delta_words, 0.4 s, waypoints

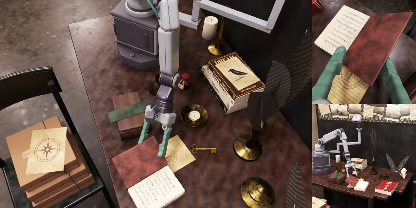R -10 750 383, -24 75 -62, -77 25 59, 63. Camera 836, 0 81 59, 100 0 0

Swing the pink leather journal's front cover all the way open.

R right 8 down 23 away 9 open 7
